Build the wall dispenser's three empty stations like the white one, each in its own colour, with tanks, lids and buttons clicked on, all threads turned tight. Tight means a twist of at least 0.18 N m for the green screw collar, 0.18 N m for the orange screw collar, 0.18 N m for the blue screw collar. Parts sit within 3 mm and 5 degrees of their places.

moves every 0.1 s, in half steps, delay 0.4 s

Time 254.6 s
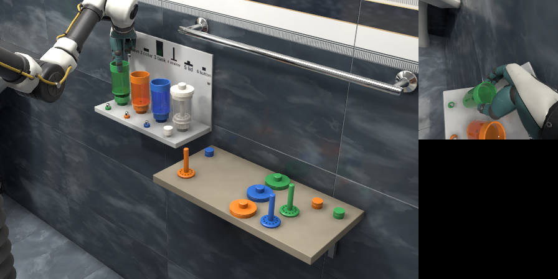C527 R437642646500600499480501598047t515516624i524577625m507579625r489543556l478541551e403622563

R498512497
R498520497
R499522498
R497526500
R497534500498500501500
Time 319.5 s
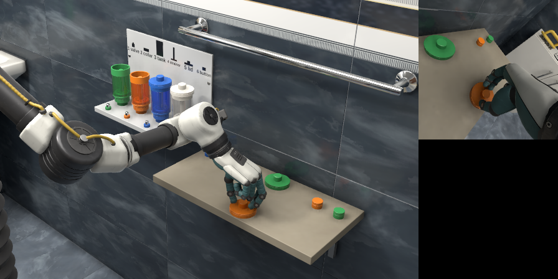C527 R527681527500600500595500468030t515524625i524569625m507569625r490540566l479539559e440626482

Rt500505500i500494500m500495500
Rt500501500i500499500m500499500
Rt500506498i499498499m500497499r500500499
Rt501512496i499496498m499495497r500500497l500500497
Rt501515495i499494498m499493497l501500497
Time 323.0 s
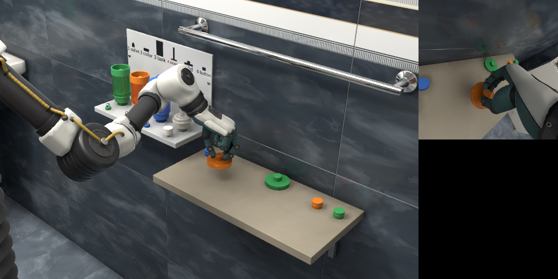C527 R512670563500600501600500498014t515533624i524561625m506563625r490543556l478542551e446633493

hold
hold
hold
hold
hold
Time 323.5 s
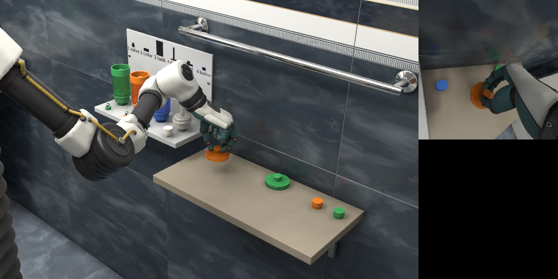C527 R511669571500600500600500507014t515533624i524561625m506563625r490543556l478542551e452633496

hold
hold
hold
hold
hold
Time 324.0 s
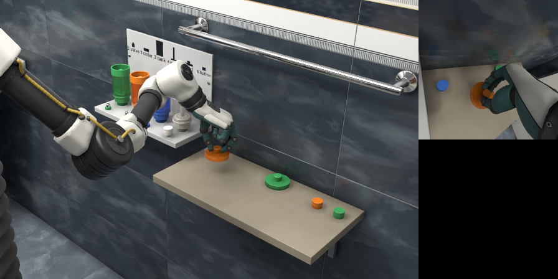C527 R511670571500600500600500507014t515533624i524561625m506563625r490543556l478542551e452633496

R478480507
R457462516500498500500
R431444528500496500500
R416438535500496500500
R406436539500494500500
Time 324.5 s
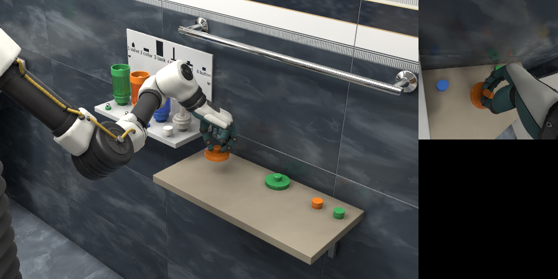C527 R511669571500600500600500507014t515533624i524561625m506563625r490543556l478542551e452633496

R404436539
R404438539500496500500
R402436540500494500500
R403436541
R406438542500496500500
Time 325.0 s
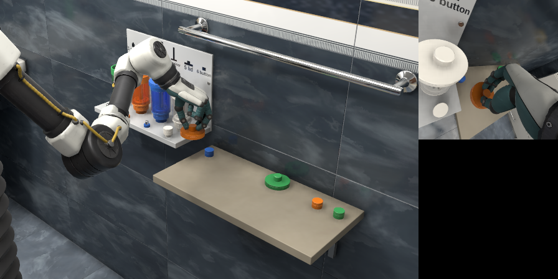C527 R492656579500600501599500511014t515533624i524561625m506563625r490543556l478542551e445638503

R413442551500496500500
R425446563
R436452581502498499500
R448458593
R458466603
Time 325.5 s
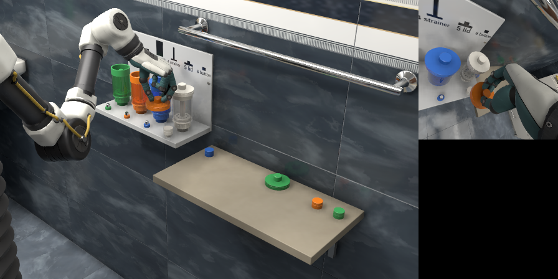C527 R471643588500600501599500514014t515533624i524561625m506563625r490543556l478542551e425642524

R466472607500498500500
R479488607502496499500
R488502600502492499500
R496518576
R499524548503496500500
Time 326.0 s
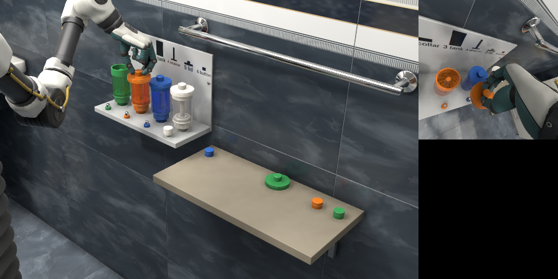C527 R456631612501600501599499515014t515533624i524561625m506563625r490543556l478542551e407632546

R499518521503498500500
hold
hold
hold
hold
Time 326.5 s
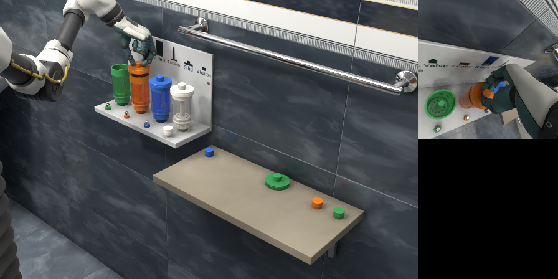C527 R454634631501600501598499520014t515533624i524561625m506563625r490543556l478542551e405620557

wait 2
R500496497
Rt502512496m500492497
R499496496
R498496497
hold
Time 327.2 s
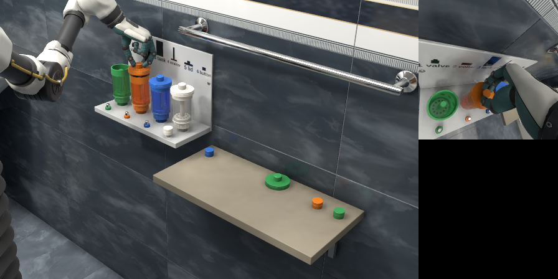C527 R454635632501600502598499520014t515533624i524561625m506563625r490543556l478542551e404620557

hold
R497504500499500498500
R496510498
R496516498
R496514498
R497508500
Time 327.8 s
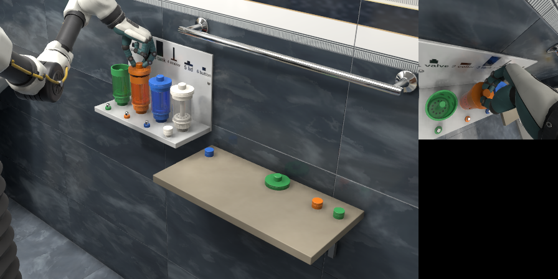C527 R454635631501600502598499520014t516532624i524561625m507562625r490543556l478542551e405620557

hold
hold
hold
R498494497t500506499i499497500m500497499
R498490497t500499500i500499500m500499500
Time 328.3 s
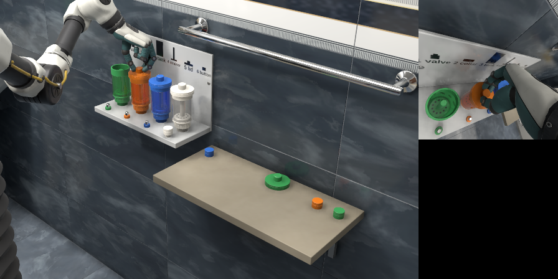C527 R454639631501600501598498520014t516532624i524561625m507562625r490543556l478542551e404622556

Rt500498500i500502500m500502500
Rt500496500i500504500m500504500
Ri500505500m500504500
R499494498i500503500m500503500
R503482500t500498500i500502500m500502500r500499502l500499503
R508472501i500502500r500498506
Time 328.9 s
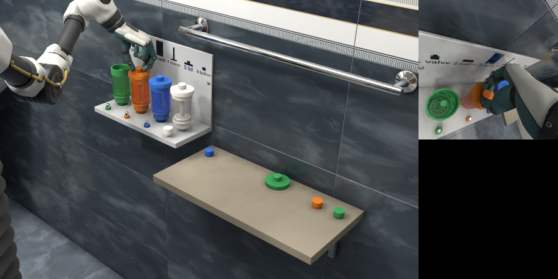C527 R454638631501600501598498520018t516530624i524562625m507563625r490543556l478542551e404622556

R521474501t500498500r500498504l501497504
R530488502r500497504l501499505
R522500503r500498504
R508506501l500500503
R499512498l500500502
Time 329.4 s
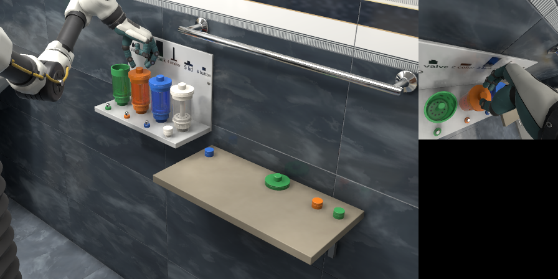C527 R455635632501600501598498520025t515527624i524567625m507568625r490541559l478541554e405620557

R496516498500500500500r500501502
R496524498
R499530498t500499501
R499530498
Rt500498501
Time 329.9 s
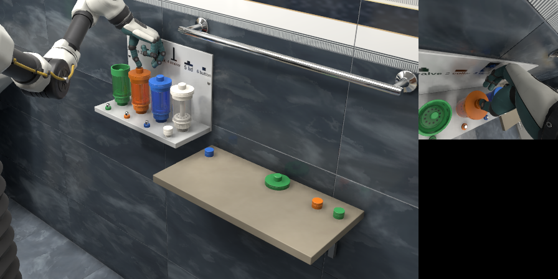C527 R459635632501600501598498520027t515526624i524568625m507568625r490539564l479539559e408619557

hold
R497530500t499497501
hold
R496518498
R496494498t500497502
R497478500
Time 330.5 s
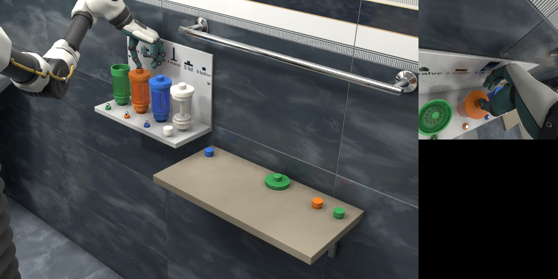C527 R459636632501600503598499520026t515527624i524568625m507568625r490540565l479539559e409619557

R497470500
R499470486t500500499i500501500m500502500
R505478464
R518488438499498498500
R528496415
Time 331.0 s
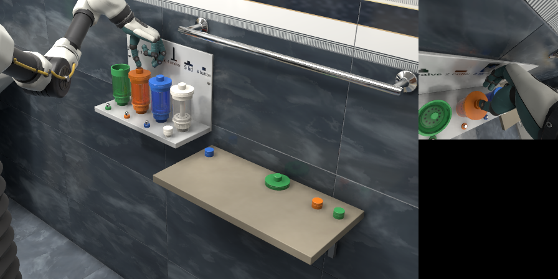C527 R460634633500600501598499520029t515524625i524568625m507568625r490540565l479539559e409618558

R536500399500496500500
R537502394
R537504394
R538506395500498500500
R545512400
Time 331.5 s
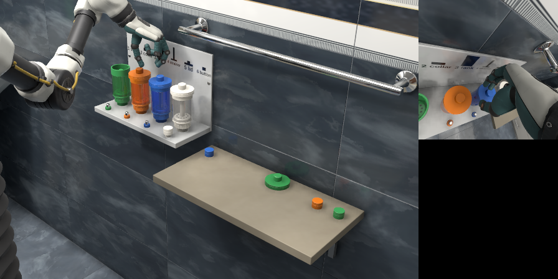C527 R463631622501600501598498521030t515524624i524569625m507570625r490540565l479539559e412624553

R555520410
R566530424501500502500
R575538437
R580544444503502500500
R583546447504502502500
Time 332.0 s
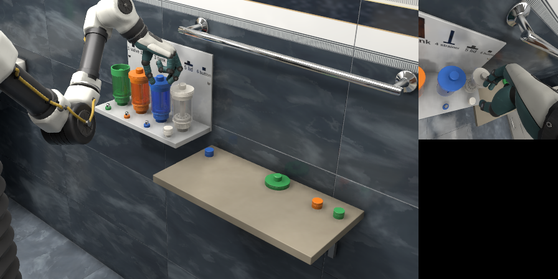C527 R473633597501600502597498523030t515524624i524569625m507570625r490540565l479539559e426636533

R583546447504502502500
R583546447504502502500
R584546445
R587546449503504500500
R589542455503508500500
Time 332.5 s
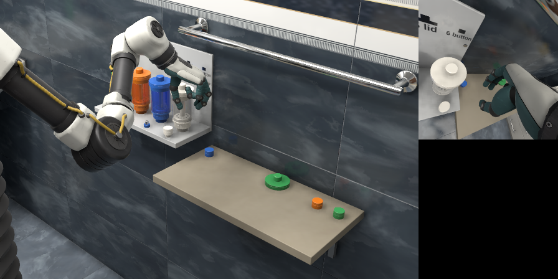C527 R494645579500600504597499522030t515524624i524569625m507570625r490540565l479539559e450633504

R592540462503514500500
R597536469503518500500
R599536472502520499500
R601536470502522499500
R599536472502522499500
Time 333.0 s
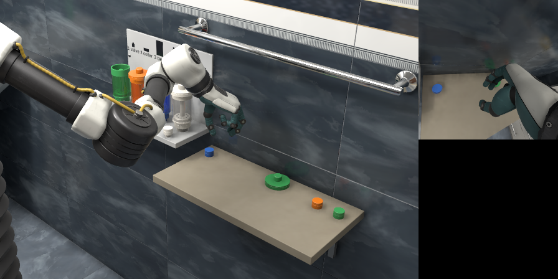C527 R517657567499600506598500518030t515524624i524569625m507570625r490540565l479539559e466616482

R587532476502520499500
R568526480502516499500
R541516488500510497500
hold
R500500500
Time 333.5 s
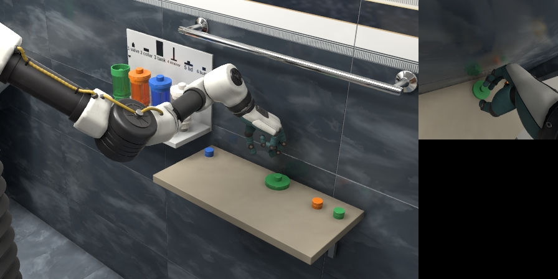C527 R542667560499600508600501501030t515524624i524569625m507570625r490540565l479539559e465618491

hold
hold
hold
hold
R494494499
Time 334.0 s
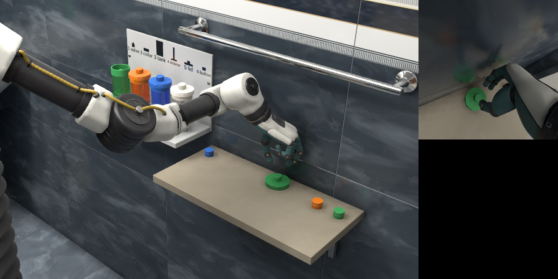C527 R550670558500600508600500495030t515524624i524569625m507570625r490540565l479539559e463619500

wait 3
R497514500500502500500
R497530500
R494546499
R497544500
R497534500
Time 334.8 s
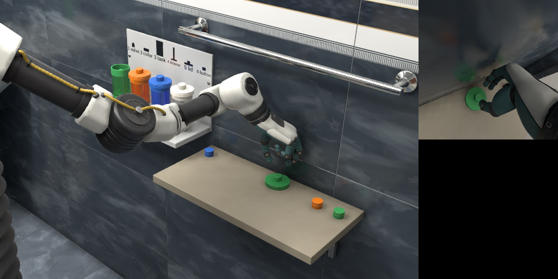C527 R550670558501600508600500495030t515524624i524569625m507570625r490540565l479539559e463619500

R498518497
R496504498
hold
R496496498
Rt500506500i500495500m500494500
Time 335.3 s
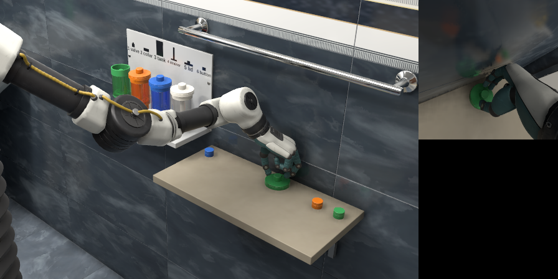C527 R550679558500600508600500494030t515524624i524569625m507570625r490540565l479539559e460622506

Rt500502500i499500500m499499500
Rt500507499i499498500m499497499r500500499l500500499
Rt500504500i500496500m500495500r500500501l501500500
Ri500496500m500496500
Rt500502500i501496500m500496500l500500501
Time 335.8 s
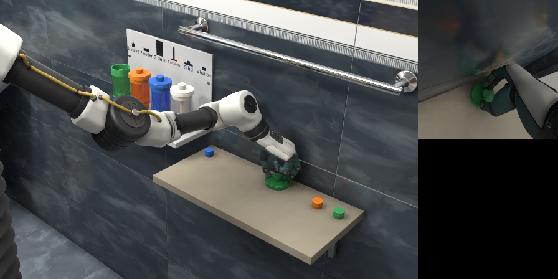C527 R550681558501600508600500494025t515526624i524567625m507567625r490540565l479539559e460622506

Rt500499500i500498500m499500500
Rt500505498m500498499r500500499l500500499
Rt501510497i499496498m500495498r500500497l500500497
Rt501514496i499495498m500494497l501500497
Rt501512497m500494498r500500497
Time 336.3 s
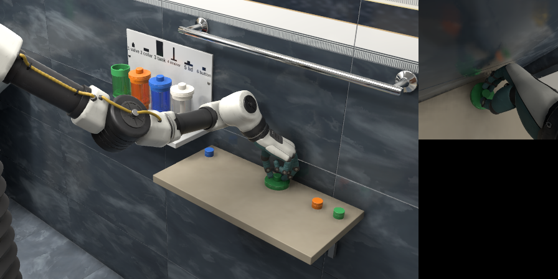C527 R550681558501600508600500494018t515530624i524563625m506563625r490540566l479539560e460622506

Ri499495499m500494498r500500497l501501498
Rr500500497l501500498
Rm500493498r500500497l500500498
Ri499494498r500500497l500500498
hold
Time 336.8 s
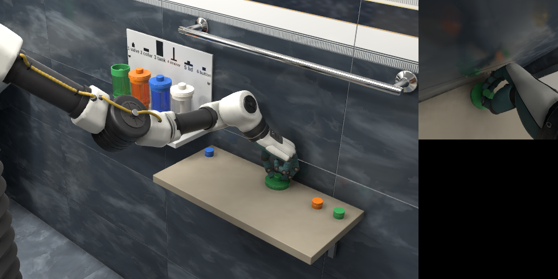C527 R550681558501600508600500494014t515533623i524562625m506563625r490540563l479539557e460622506

R490488500r500501497l500501498
R476470501500498500500
R452458504502494499500
R428456505500490500500r499501499l500501498
R408460508501488502500
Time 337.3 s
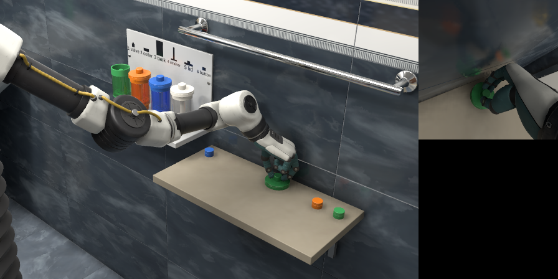C527 R550681558501600508600500494014t515533624i523562625m506562625r491540559l479540554e460622506

R393462512501486502500
R383464514501484502500r500502499
R380466514498482501500
R378466515500482503500
R378464515500484503500
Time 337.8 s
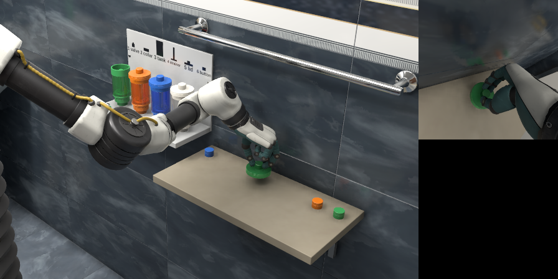C527 R535673560501600509600499500014t515532624i523561625m506562625r490541557l478542551e462622490

R387466514500484503500
R406472512500488500500
R432480510500490500500
R465488507
R488494504
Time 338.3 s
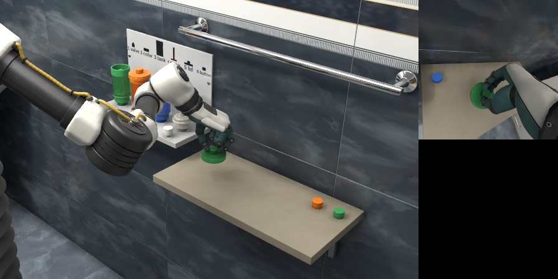C527 R509666563499600509599500513014t515532624i523561625m506562625r490543556l478542551e464617476

Rt500511497i500496499
hold
hold
hold
hold
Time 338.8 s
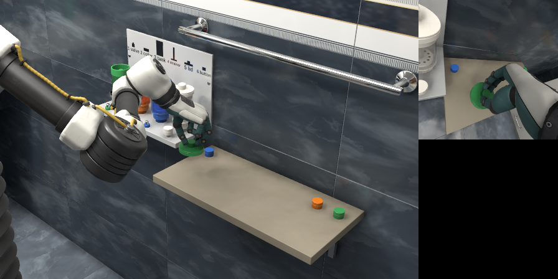C527 R494662564499600509598500520014t515532624i523561625m506562625r490543556l478542551e462620474

R497498502
hold
hold
hold
R498496501 B501501500
B503506497
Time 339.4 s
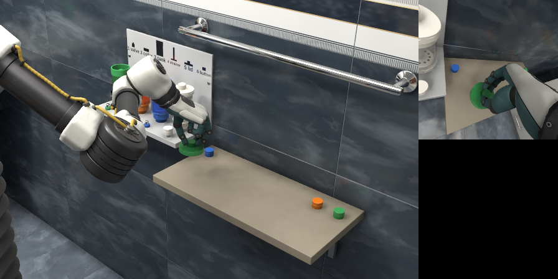C527 R494662565498600509598500520014t515533624i524562625m506562625r490543556l478542551e462620474

B508514493
B513523489
B518532486
B522540482
R496498505 B527547479
B529551476
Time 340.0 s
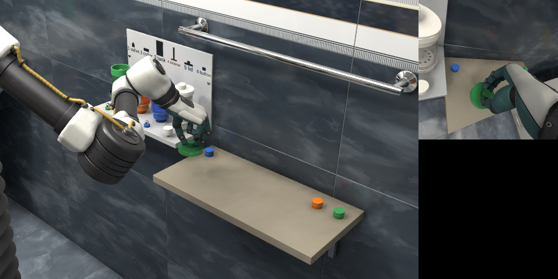C527 R493662565498600509598500519014t515533624i524562625m506562625r490543556l478542551e459620475

B531554475
B533557473
B534559473
Rm499493497 B534559473
B533556474
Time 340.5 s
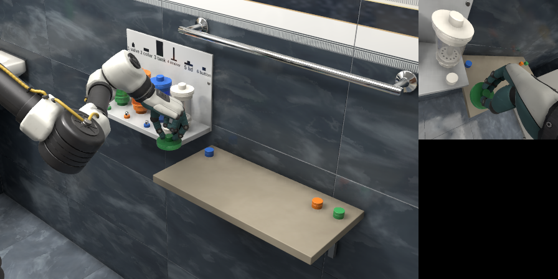C527 R480662571499600509599500513014t515533624i524562625m506562625r490543556l478542551e438621485

B531554474
B528549477
B525544480
B521537483
B516529486
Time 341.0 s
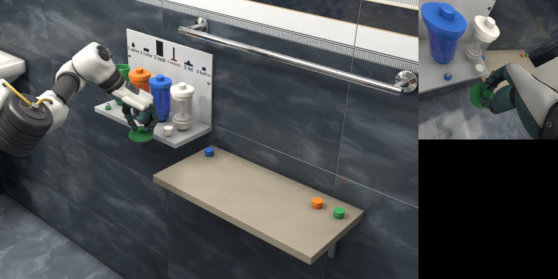C527 R460662582500600509600500503014t515533624i524562625m506562625r490543556l478542551e410620500

B511520490
B506512495
hold
hold
hold
